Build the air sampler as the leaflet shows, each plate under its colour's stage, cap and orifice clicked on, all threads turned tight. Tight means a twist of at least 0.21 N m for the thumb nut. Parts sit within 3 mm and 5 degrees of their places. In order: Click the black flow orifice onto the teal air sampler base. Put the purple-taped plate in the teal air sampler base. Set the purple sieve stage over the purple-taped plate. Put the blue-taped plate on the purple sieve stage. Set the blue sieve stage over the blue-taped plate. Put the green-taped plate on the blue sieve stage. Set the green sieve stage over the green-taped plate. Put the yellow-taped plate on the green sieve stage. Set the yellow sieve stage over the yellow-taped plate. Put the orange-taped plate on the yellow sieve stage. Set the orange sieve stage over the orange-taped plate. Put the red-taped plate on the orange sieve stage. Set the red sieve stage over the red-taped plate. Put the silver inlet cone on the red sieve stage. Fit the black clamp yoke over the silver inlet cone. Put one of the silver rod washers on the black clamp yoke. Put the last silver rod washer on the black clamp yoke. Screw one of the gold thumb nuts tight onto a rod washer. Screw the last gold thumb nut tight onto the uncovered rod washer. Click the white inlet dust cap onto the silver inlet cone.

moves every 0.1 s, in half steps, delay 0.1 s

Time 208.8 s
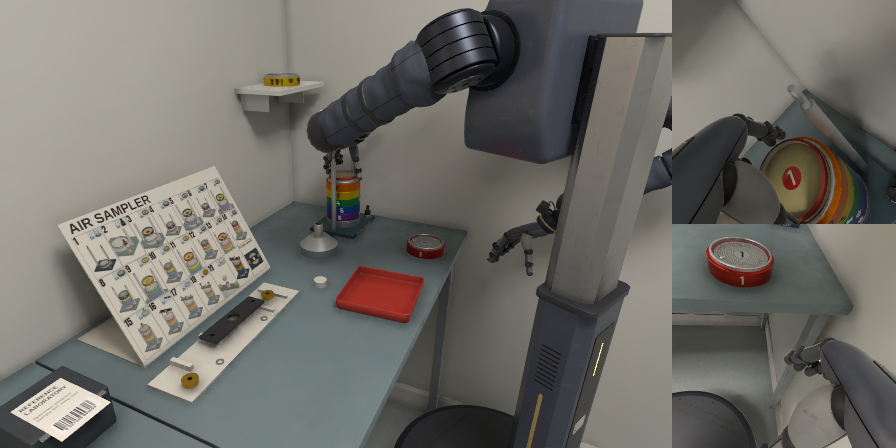C524 R618647519475593472441508580096t515488623i521606624m504606625r487607622l472604602e699553480 L504599581500600500577500436096t515512623i524395624m506394625r490459562l479461556e495548489

L500476500r500500502l500500502
L502448499
L509422492500502500500r500500502
L520412484500504500500r500500502l501500502e480468501
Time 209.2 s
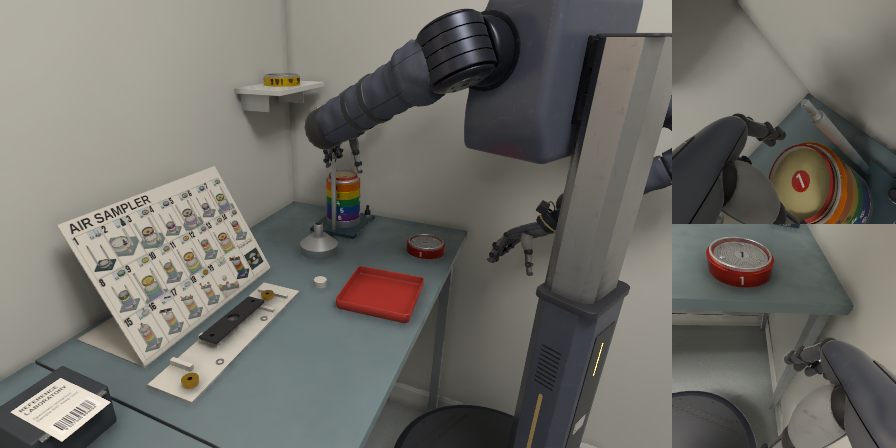C524 R618647519475593472441508580096t515488623i521606624m504606625r487607622l472604602e699553480 L505589580500600500577500436096t515513623i524395625m506394625r490459564l478461558e493545489

L548442464500506500500e484484493
L571486445499508498500e493510485
L581530438499510498500e504534479
L579554442499510498500e511542478
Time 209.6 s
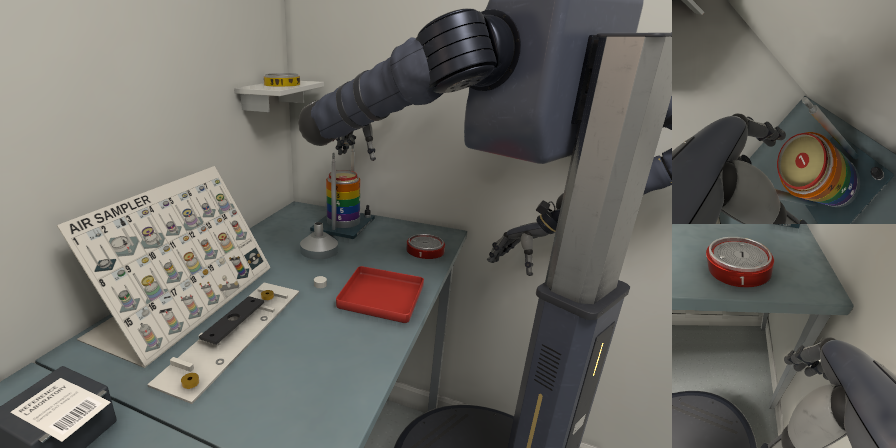C524 R618647519475593472441508580096t515488623i521606624m504606625r487607622l472604602e699553480 L518584570500600501573500431096t515513623i524395625m506394625r490459566l479461559e491546486

L577566443497510497500e515544480
L573566444496510498500e518542481
L573568444497508500500e521542481
L574568446499508498500
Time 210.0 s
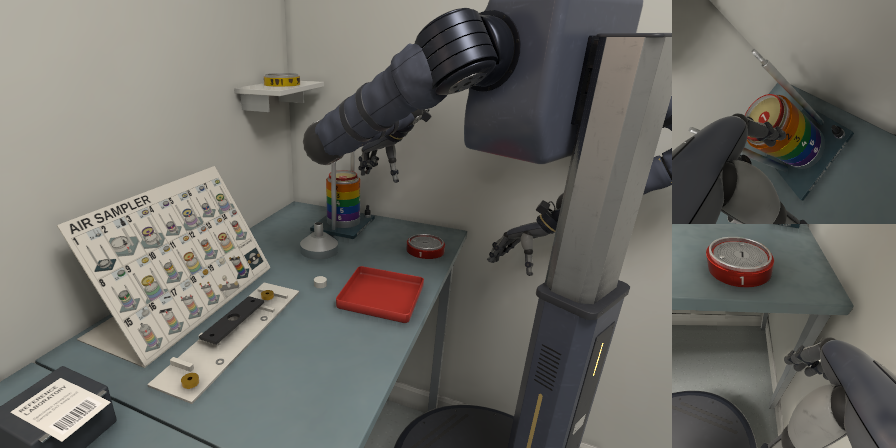C524 R618647519475593472441508580096t515488623i521606624m504606625r487607622l472604602e699553480 L534598558501600499568499427096t515513623i524395625m506394625r490459566l479461559e494555482

L574566446499510498500
L574566446499510498500
L574566446499510498500e530538483
L573566447499508498500e532536485
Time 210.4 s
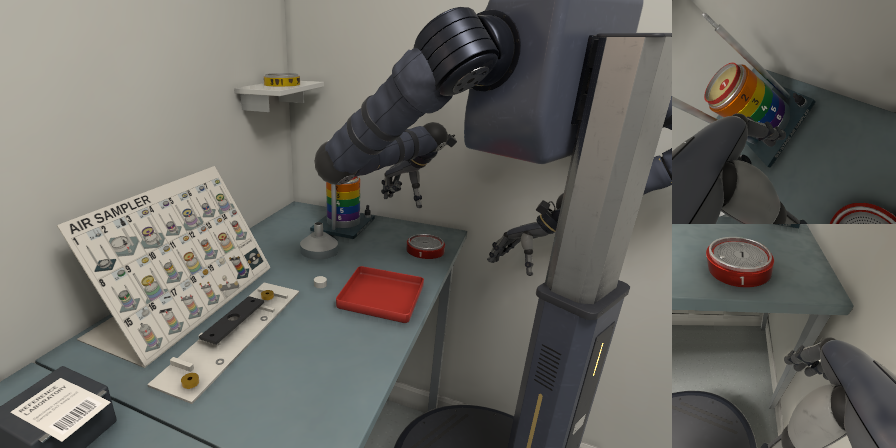C524 R618647519475593472441508580096t515488623i521606624m504606625r487607622l472604602e699553480 L550613546502600498562498422096t515513623i524395625m506394625r490459566l479461559e501565477

L568564448499508498500e534536485
L565560450499508498500e536534484
L553546460499506498500e530526486
L537534473499504498500e521518491
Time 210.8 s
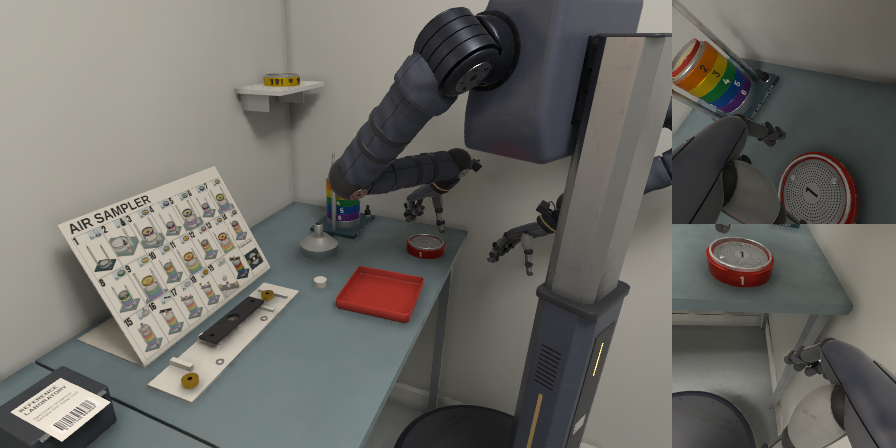C524 R618647519475593472441508580096t515488623i521606624m504606625r487607622l472604602e699553480 L564626535502600497558497419096t515513623i524395625m506394625r490459566l479461559e508572474

L519518485
hold
L500500500
hold
hold
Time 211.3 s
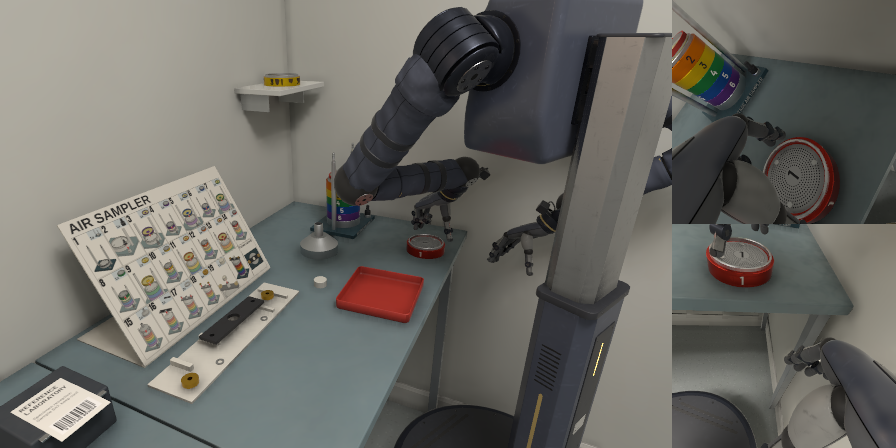C524 R618647519475593472441508580096t515488623i521606624m504606625r487607622l472604602e699553480 L566628533503600497557496418096t515513623i524395625m506394625r490459566l479461559e509573474

Lt500503499i500494498m500498499r500501501
Lt500510495i499486493m499492496r499499516l500501505
Lt498517490i498479487m499484490r497477542l499494529
Lt500519486i497482487m498485489r494435545l494462545
Lt500514488i498488488m498484487r498419523l491421523
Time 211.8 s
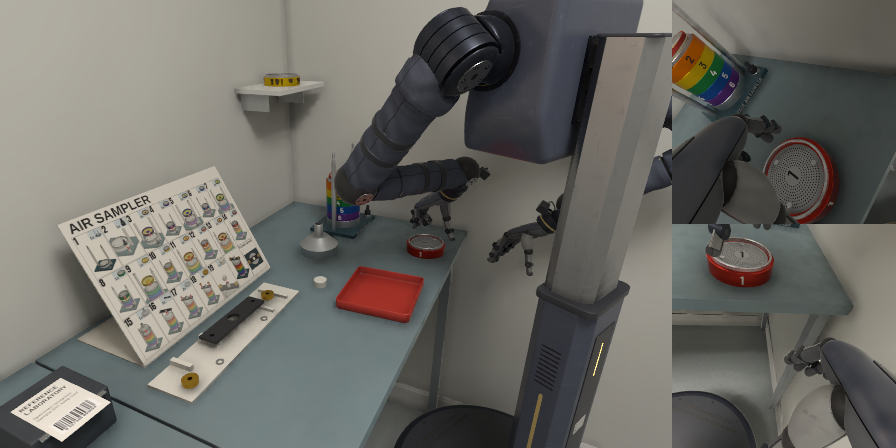C524 R618647519475593472441508580096t515488623i521606624m504606625r487607622l472604602e699553480 L566628533503600497557496418096t514526616i522379616m505382619r488450598l478461579e509573474

Lt499507493i499494494r500435497l490425497
Ll496456482
Lt501501499i500499499r501488493l500486489
L500504500t502497503i500506504m500504504r501501502l502498498
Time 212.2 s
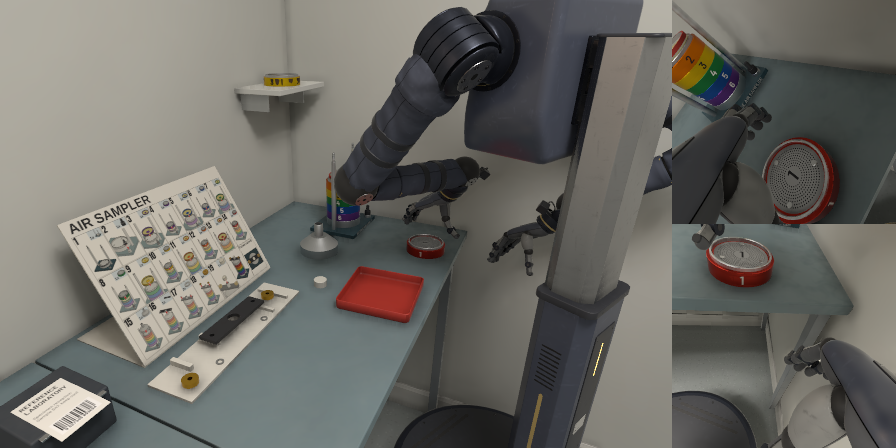C524 R618647519475593472441508580096t515488623i521606624m504606625r487607622l472604602e699553480 L566628533503600497557496418096t513536607i521370607m504370608r487373607l469380589e509573474

L500520500t501496504i500506505
L501536502497502500500t500496504m500505504
L501540502t500497501i500501500m500501500
L500536500t500489506i500505502m500504501
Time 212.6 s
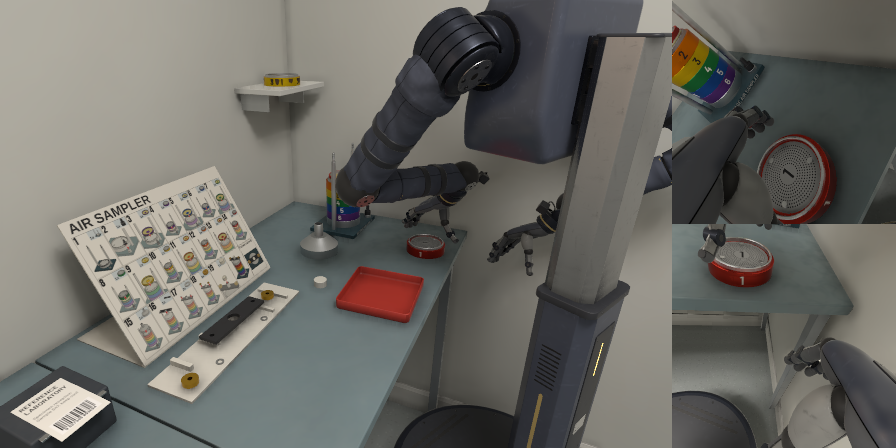C524 R618647519475593472441508580096t515488623i521606624m504606625r487607622l472604602e699553480 L566633534503600496557495418096t515532611i521376612m504375612r488375609l471381590e511574473

L500534500t500498501i500502501m500501500
L500532500t500491505i500506504m500503502
L500518500t501483508i500511505m500505502e504500502
Lt501476510i500514506m500507503
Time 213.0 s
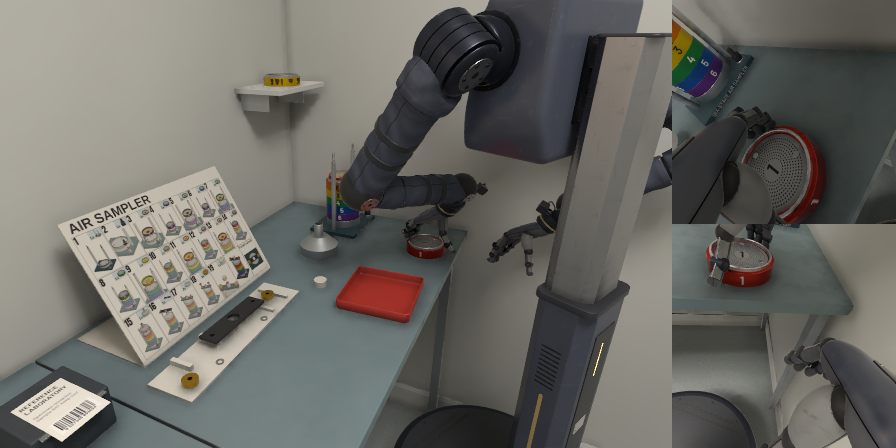C524 R618647519475593472441508580096t515488623i521606624m504606625r487607622l472604602e699553480 L566640534503600496557495418096t515524615i521380614m504377613r488375610l471381590e512575472

L500500500t501484507i500509504m500505502r500506504l501503503
Lt499515493i500489495m500499502r500504503l501505505
Lt499522490m500499503r500505504l500505505
Lm500500503r500504503l500505504
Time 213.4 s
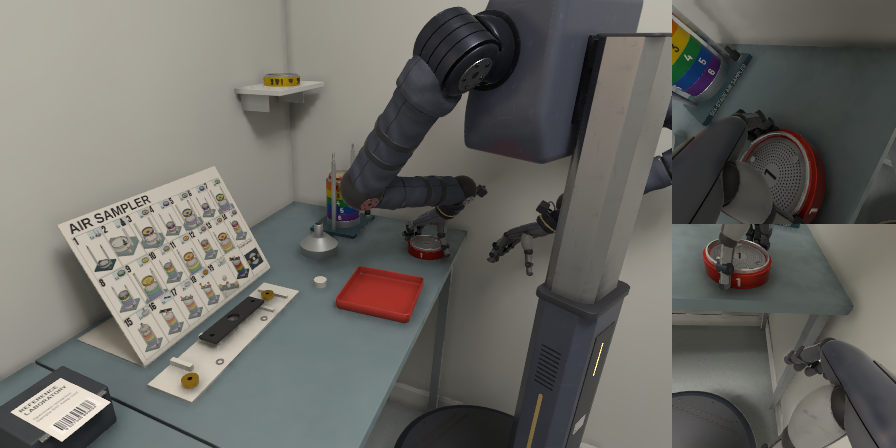C524 R618647519475593472441508580096t515488623i521606624m504606625r487607622l472604602e699553480 L566640534503600496556495418096t515516619i521383615m504381616r488379613l472385594e512575472

Lm500504503r500505503l500505504
Lm500505504r500505503l500505503
Lt500502499i500499500m500505503r500504503l500505503
Lm500505503r500504503l500505504
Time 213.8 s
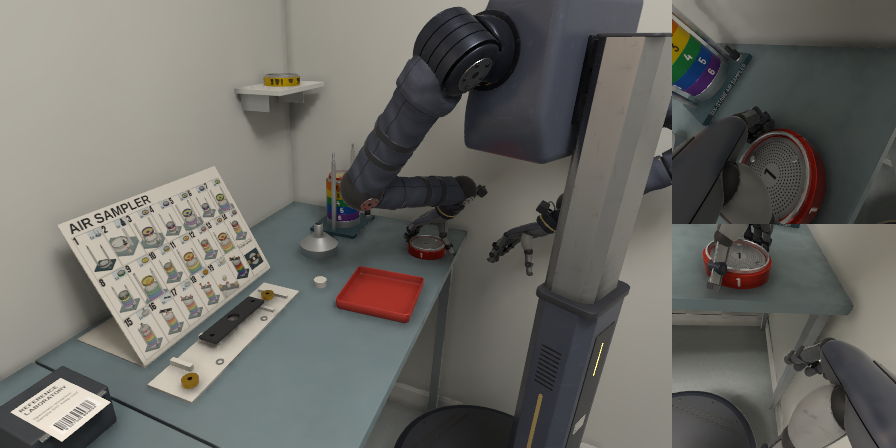C524 R618647519475593472441508580096t515488623i521606624m504606625r487607622l472604602e699553480 L566640534503600496557495418096t515529613i521377612m504385621r488385616l472391599e512575472

Lt500496502i500502501m500502500r499500501l500497498
Lt501484508i500509504m500505500
Lt501471511i500515506m500509501r500500499l500496497
Lt502470510i500515506m500510502r500501500
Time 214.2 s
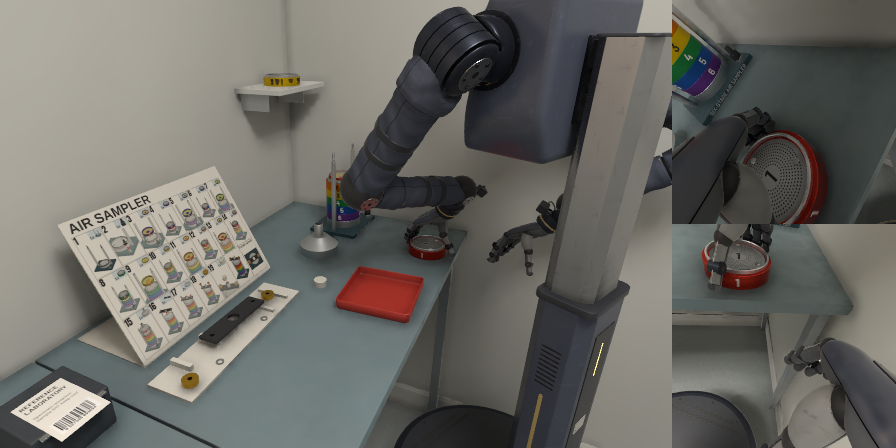C524 R618647519475593472441508580096t515488623i521606624m504606625r487607622l472604602e699553480 L566640534503600496557495418096t515520618i521382615m504389621r487386618l472390598e512575472

Lt501475505i500513505m500510503r500502501l500502501
Lt500480503i500509504m500512503r500504502l500504503
Lt499481502i500509504m501516504r500504503l500504503
Lt498480501i499511504m501518503r500505503l500504503
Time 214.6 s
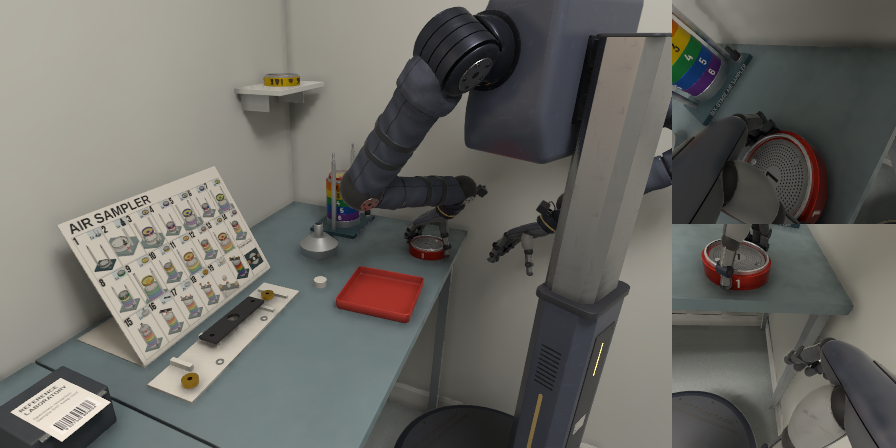C524 R618647519475593472441508580096t515488623i521606624m504606625r487607622l472604602e699553480 L566640534503600496557495418096t517505624i521392620m503390623r487389619l472392599e512575472

L500502500500500500500t498478501i499512504m501519503r500505502l500504503
Lt498476501m501519503r500505501
Lt499481502i500508503m501514502r500505501
Lt500493501i500502500m500504500r500501500l500499499
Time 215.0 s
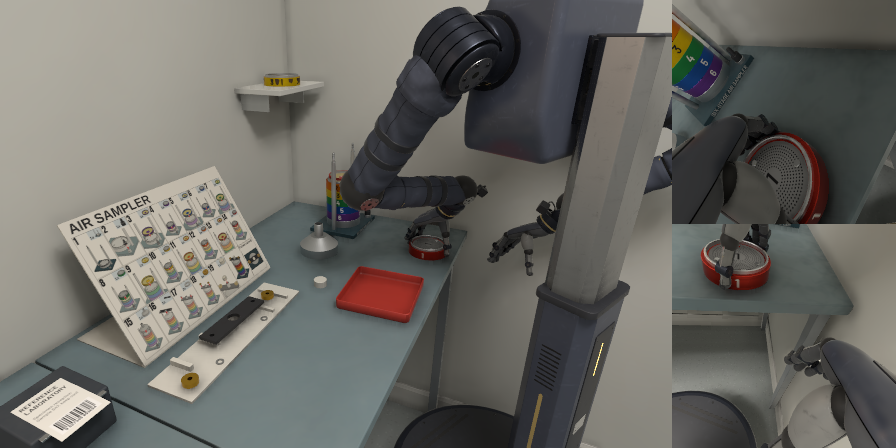C524 R618647519475593472441508580096t515488623i521606624m504606625r487607622l472604602e699553480 L566640534502600497557496418096t516507623i521394622m503392624r487393621l472396603e512575472

Lt501500500i500499499m500499499r500498500l500497498
Lt500501499i500497498m500497498r500496499l500496497
Lt500503498i500496497m500496498r500495498l500493496
Lt499504499i500495497m500496498r500495497l500493495
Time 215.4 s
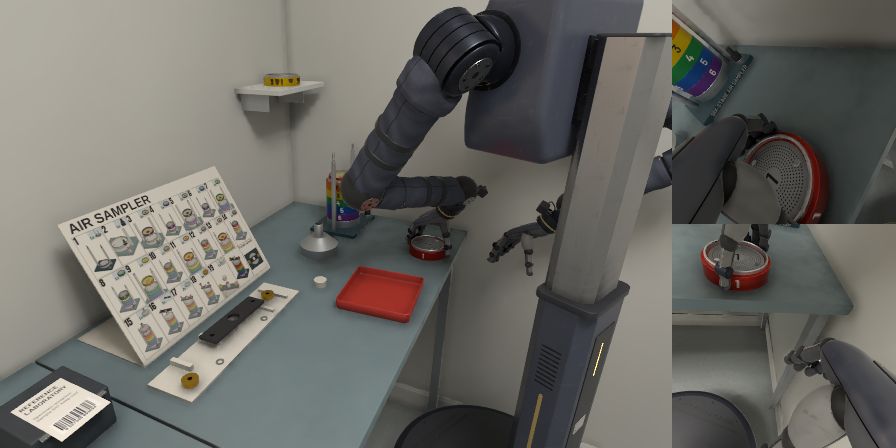C524 R618647519475593472441508580096t515488623i521606624m504606625r487607622l472604602e699553480 L566640534502600496557496418096t517509622i521392620m503389622r487390621l472395602e512575472

Lt501514494i500484490m500485489r501487491l498485487
Lt499518492i500485491m501487490r501489492
Lt497515492i500490495m501491493r500491493l499491492
Lt498509494r500495495
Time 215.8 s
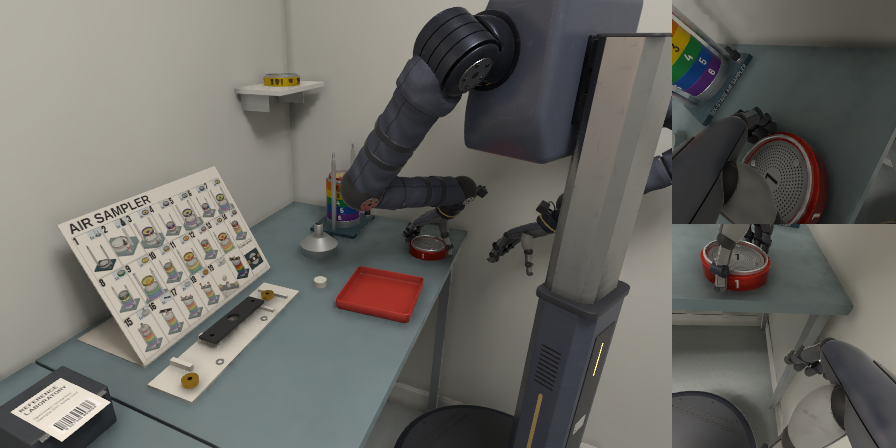C524 R618647519475593472441508580096t515488623i521606624m504606625r487607622l472604602e699553480 L566640534503600496557495418096t516525616i521377611m504376613r488378612l470380590e512575472

Ll500499499
Lt501502498
hold
Li500499500
hold
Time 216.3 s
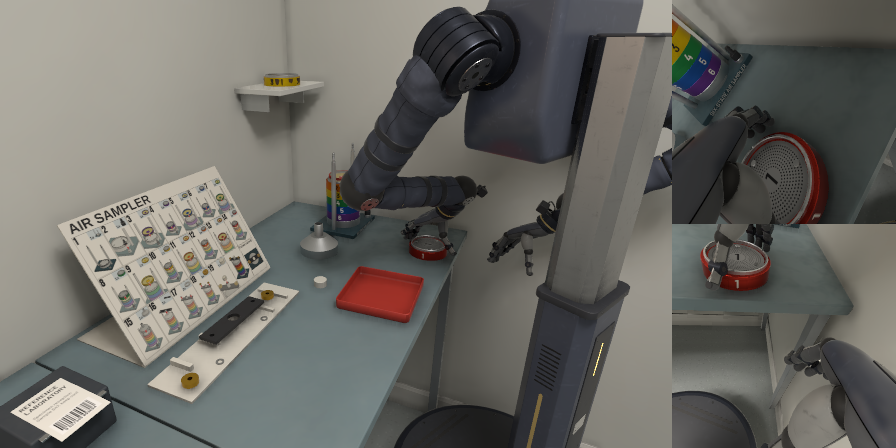C524 R618647519475593472441508580096t515488623i521606624m504606625r487607622l472604602e699553480 L566640534503600496557495418096t515532611i521374611m504375612r488374608l470379588e512575472

hold
L503500495
L504500489
L506500485
L506500488
L504500492
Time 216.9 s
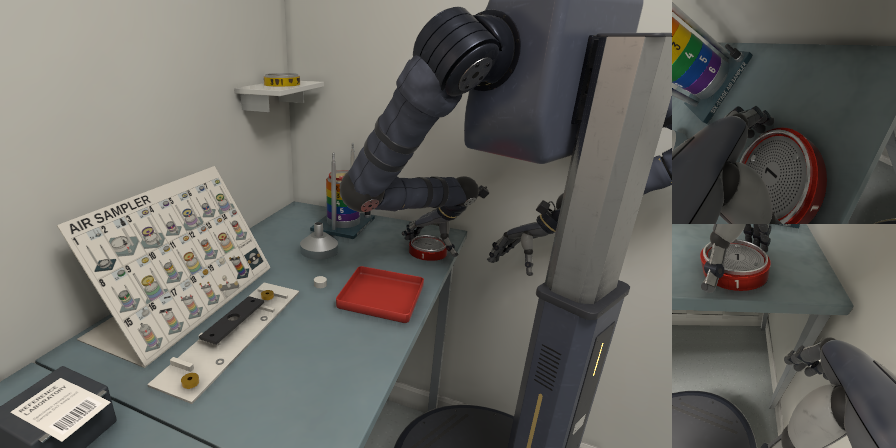C524 R618647519475593472441508580096t515488623i521606624m504606625r487607622l472604602e699553480 L567640531503600496557495418096t515532611i521374611m504375612r488374608l470379588e512576471

hold
hold
Lt500497502i500506504m500503503r500503503l501504504
Lt500496503i500507505m500504504r500504504l501505505
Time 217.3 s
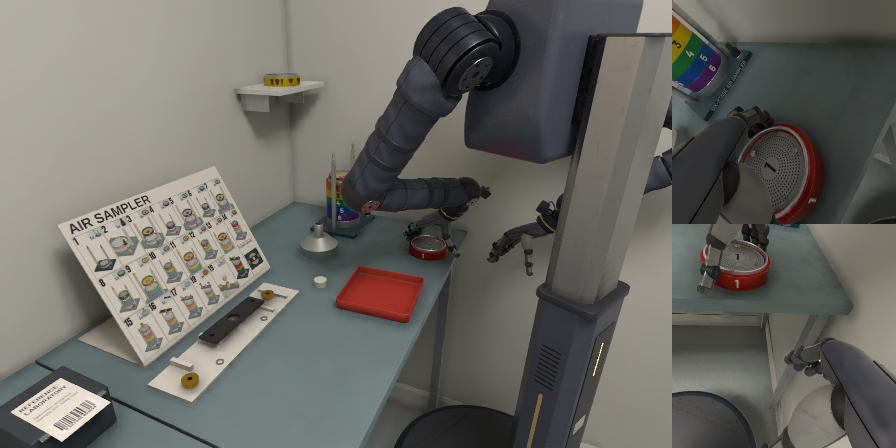C524 R618647519475593472441508580096t515488623i521606624m504606625r487607622l472604602e699553480 L568640531503600496557495418096t515531611i521376612m504375613r488374609l471380589e512576470

Lt500496503i500506505m500505504r500504504l501505505
Li500501500m500505504r500505504l500505505
Lt500498501m500505504r500506504l500505504
Lt500498501m500505503r500506504l500505504
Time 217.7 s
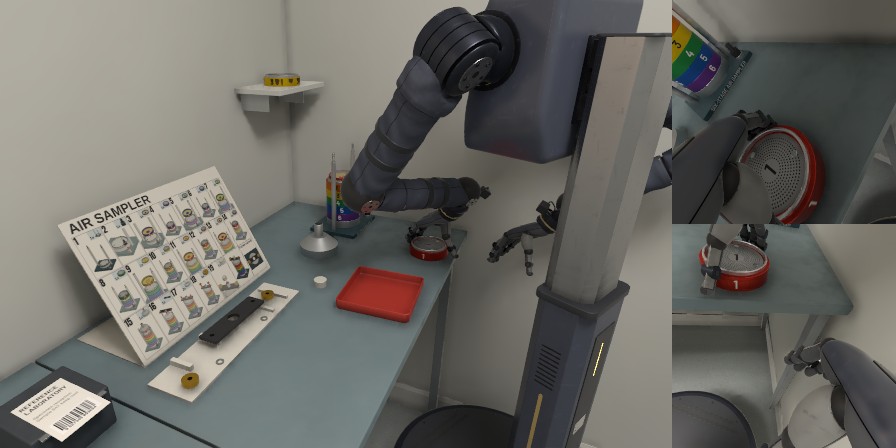C524 R618647519475593472441508580096t515488623i521606624m504606625r487607622l472604602e699553480 L568640531503600496557495418096t515527615i521380615m504381618r488381614l472388597e512576470

Lt500497502m500500499r500506504l500504503
Lt500496503i500498499m500499499r500505503l500504503
Lt500496503r500506503l500506504
Lt500496503r500501500l500506504
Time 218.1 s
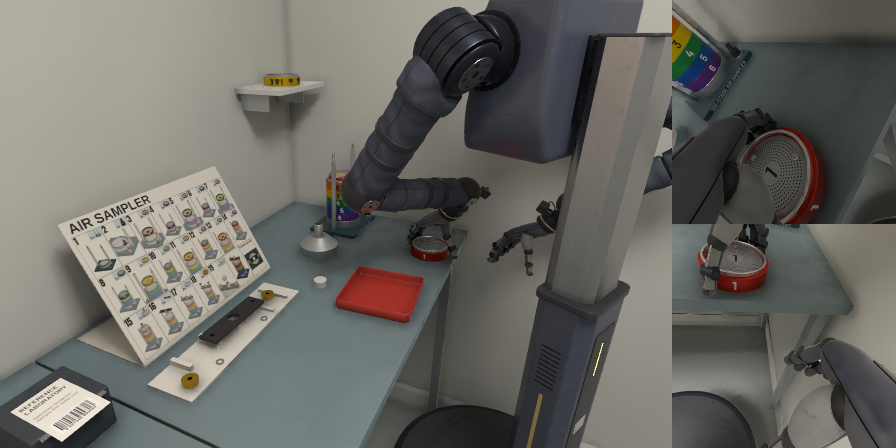C524 R618647519475593472441508580096t515488623i521606624m504606625r487607622l472604602e699553480 L568640531503600496557495418096t515522617i522378614m504381618r488387618l472393601e512576470

Lt500496502
Lt500496502l500503502
Ll501503502
Lt500495503l501504502
Ll501500500
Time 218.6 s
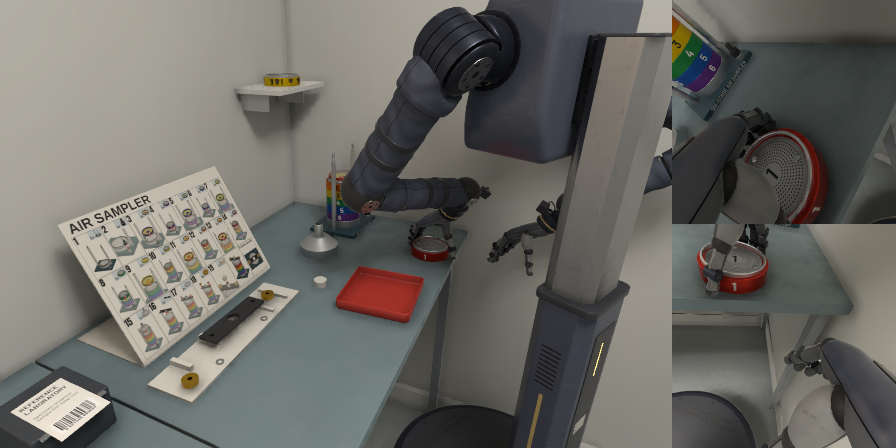C524 R618647519475593472441508580096t515488623i521606624m504606625r487607622l472604602e699553480 L568640531503600496557495418096t515518620i522378614m504381618r488387618l472399604e512576470

Lt500495503l500499499
Lt500493502
hold
hold
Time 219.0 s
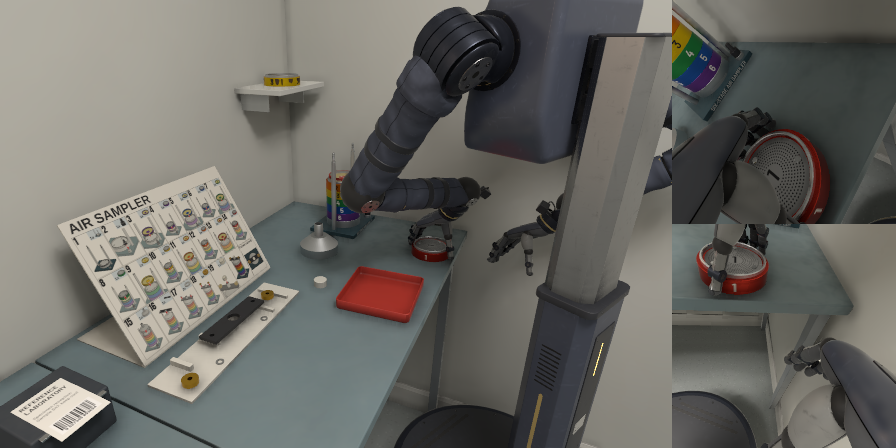C524 R618647519475593472441508580096t515488623i521606624m504606625r487607622l472604602e699553480 L568640531503600496557495418096t515511623i522378614m504381618r488387618l473401605e512576470

Lt500496501i499503502m500502501r500499499l499487492
Lt500482503i499509504m500506502
Lt501467503i499515506m500510502r500502501
Lt501466501i500514505m500509502r500503501
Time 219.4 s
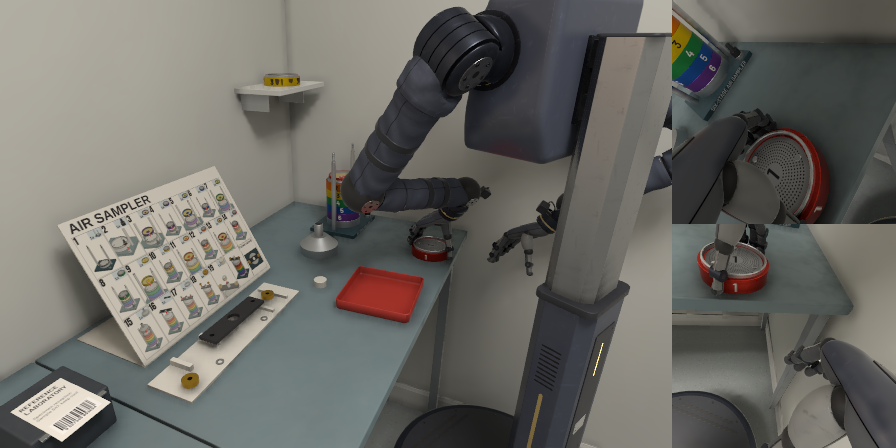C524 R618647519475593472441508580096t515488623i521606624m504606625r487607622l472604602e699553480 L568640531503600496557495418096t515502625i521384617m504384619r488386617l472390598e512576470

Lt500472500m500511502r500505502
Li499511504r501506502
hold
hold
L498476501
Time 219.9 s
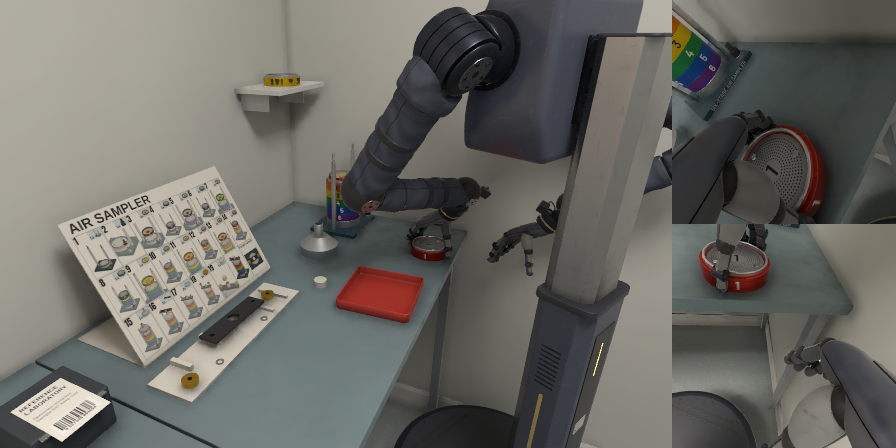C524 R618647519475593472441508580096t515488623i521606624m504606625r487607622l472604602e699553480 L568640531503600496557495418096t516499625i521385617m504384619r487386617l472388597e512576470

L495450504
L483426517e474476518
L466414528e463466524
L449414541t498474500m501511502e458462524
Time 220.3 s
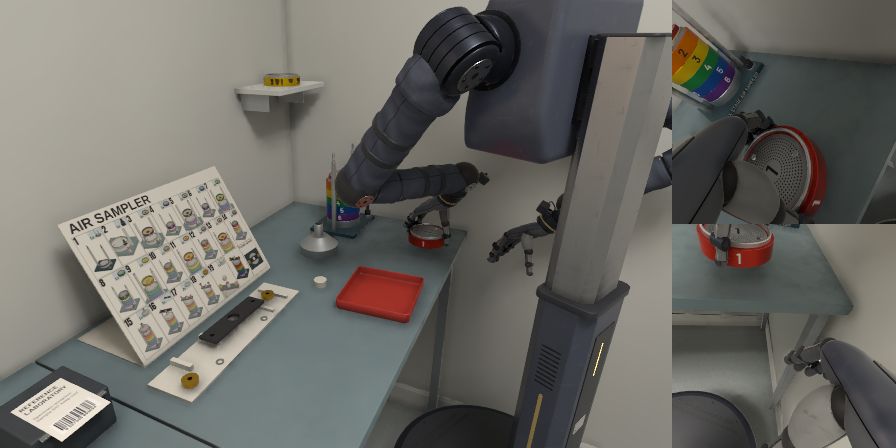C524 R618647519475593472441508580096t515488623i521606624m504606625r487607622l472604602e699553480 L564626534503600496557495418096t516499625i521385617m503384619r487386617l472388597e507572473

L439424549e457460519
L434428553e458456518
L433428554e461454518
L433428554e463454517
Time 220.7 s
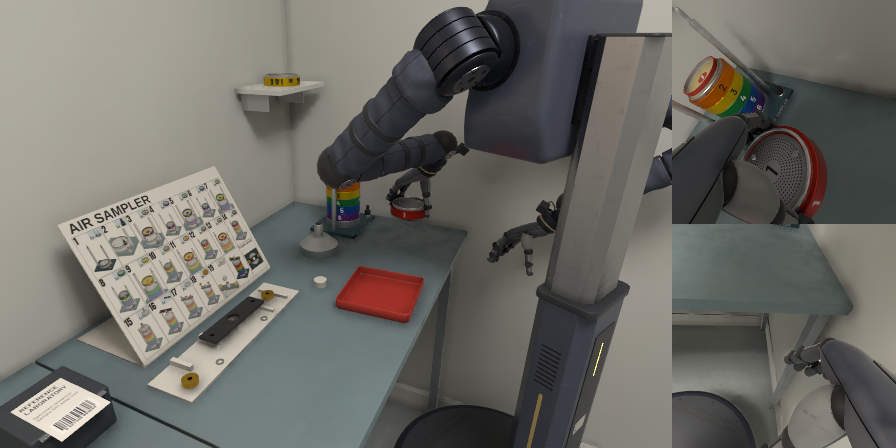C524 R618647519475593472441508580096t515488623i521606624m504606625r487607622l472604602e699553480 L550610545503600496557495418096t516499625i521386617m504384619r487386617l472388597e498562477

L436428554e467456516
L434428553e470454517
L434428553e473452517
L433428554e475452517
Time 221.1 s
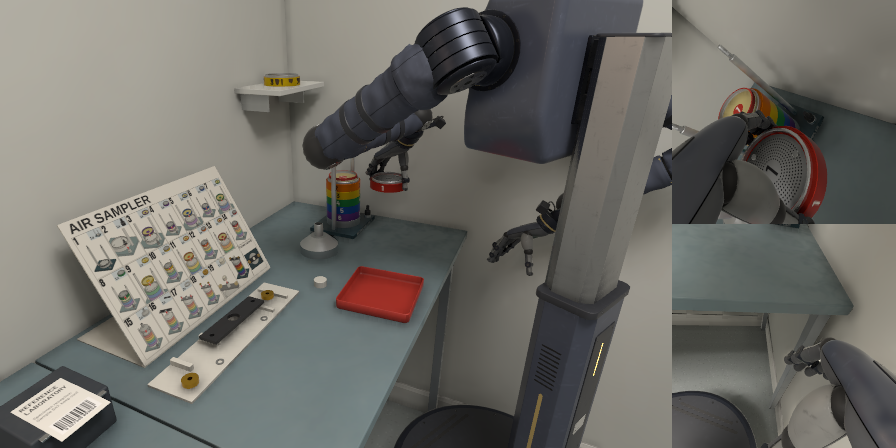C524 R618647519475593472441508580096t515488623i521606624m504606625r487607622l472604602e699553480 L536595557503600496556495418096t516499625i521386617m504384619r487386617l472388597e491552481

L433428554e478452518
L434428553e481452518
L434428553t497474500m502512502e484452518
L431432555e488454520
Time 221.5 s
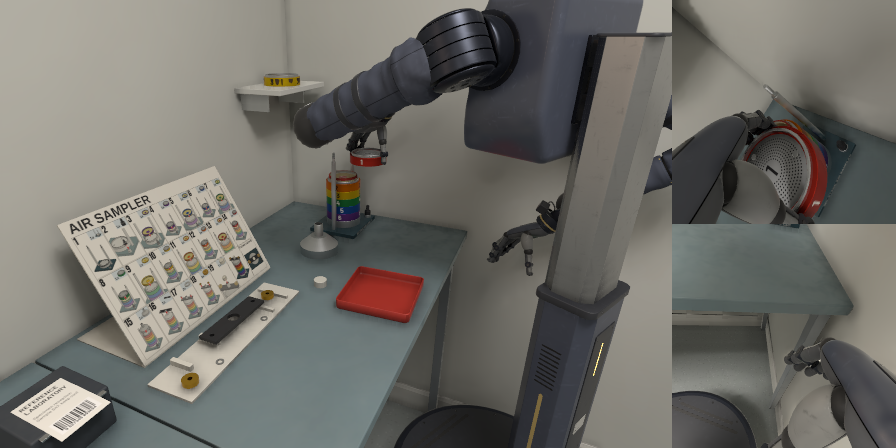C524 R618647519475593472441508580096t515488623i521606624m504606625r487607622l472604602e699553480 L522579569503600496557495418096t515499625i521386617m504384619r487386617l472388597e487542485

L431446555e494462518
L441496548e502484512
L453550538e508510504
L472586520e512532496
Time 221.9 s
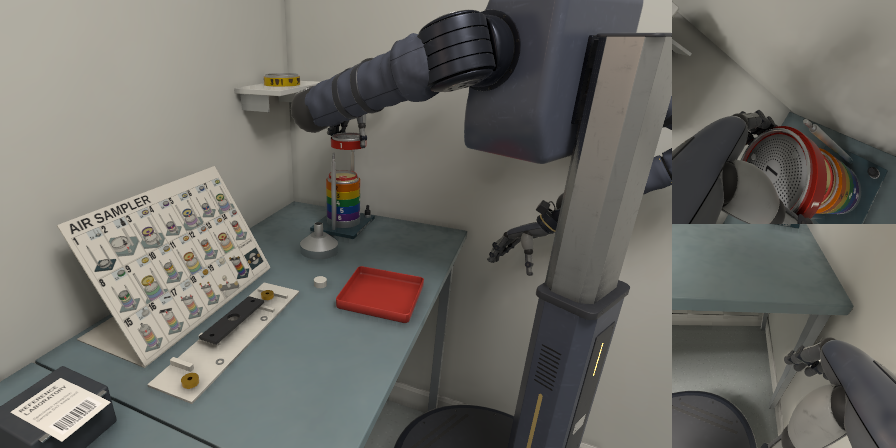C524 R618647519475593472441508580096t515488623i521606624m504606625r487607622l472604602e699553480 L509578580503600496556495418096t514500625i521386617m504384619r487386617l472388597e487538488

L491596505e515540490
L502582499e514536492
L503558497t500473500i498509503m501512503e511524494
L502530499
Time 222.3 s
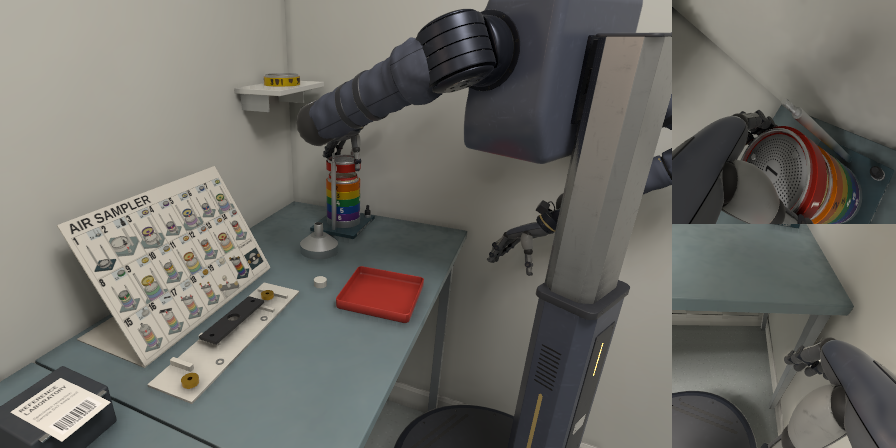C524 R618647519475593472441508580096t515488623i521606624m504606625r487607622l472604602e699553480 L507595580503600496556495418096t514500625i521386617m504384619r487386617l472388597e490545486

hold
hold
hold
L500510497500500503500
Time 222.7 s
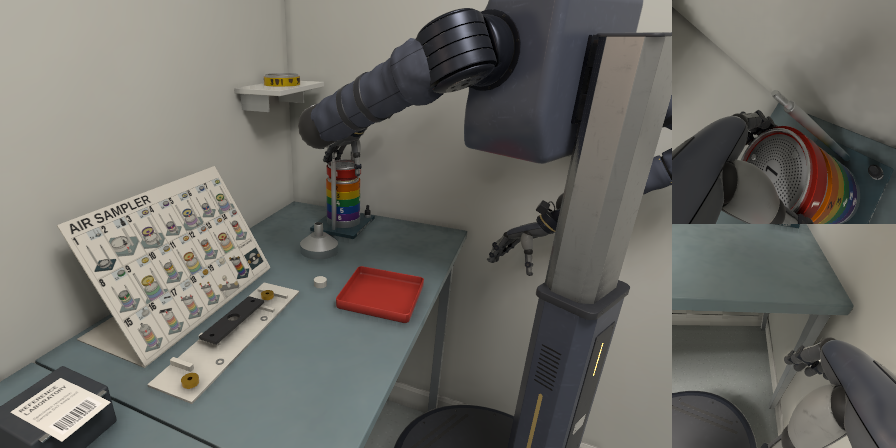C524 R618647519475593472441508580096t515488623i521606624m504606625r487607622l472604602e699553480 L507596581503600496557495418096t515500625i521386617m504384619r487386617l472388597e490545486

L500520497
L502520499500500503500
L500512500
L500510500
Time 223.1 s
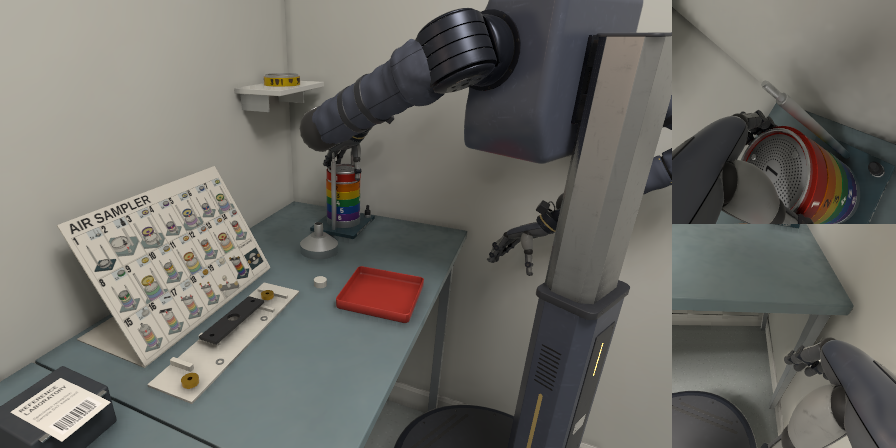C524 R618647519475593472441508580096t515488623i521606624m504606625r487607622l472604602e699553480 L507600580501600496557496418096t515500625i521386617m504384619r487386617l472388597e491547486

L500512500t500480501i499507502m500509502r501504501
Lt500493501i500502501m500503501r500501501
L500502500t500501500i500499500m500499500r500499500l500499499
Lt500502499i500498498m500498498r500498498l500498498
Lt500503498i500497497m500497497r500497497l500496497
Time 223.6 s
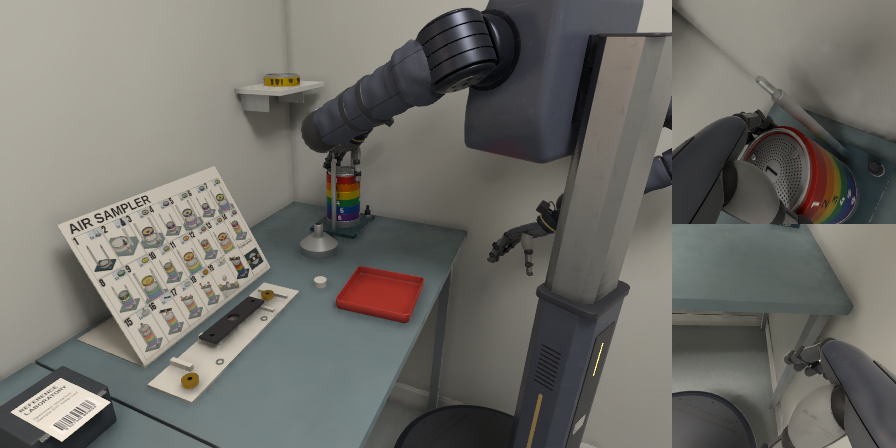C524 R618647519475593472441508580096t515488623i521606624m504606625r487607622l472604602e699553480 L507601580501600496557496418096t515502625i521384617m504383619r487385617l472388597e492548486

Lt498504498i500496496m500496496r500495496l500495496
Lt501518493i500490494m500493495r500492494l499489489
Lt501522491i500492496m500496497r500493495l499492492
Lt499519492i500497499l499496495
